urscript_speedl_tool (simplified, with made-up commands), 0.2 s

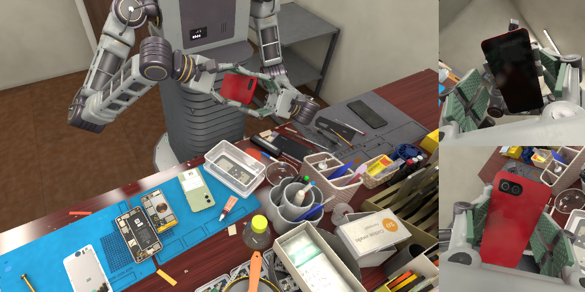R 50 455 627, 82 51 26, -27 75 -61, 72. L 94 481 635, -82 -50 -27, 26 -75 61, 86. Camera 1505, 1 74 67, 100 -1 0

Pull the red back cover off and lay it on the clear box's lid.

right: speedl(in_tool([0.000, 0.000, 0.000, 0.00, 0.00, 0.00]), a=5)
right: rq_move(96)
left: speedl(in_tool([-0.015, 0.006, 0.053, -0.01, 0.01, -0.01]), a=5)
left: rq_move(68)
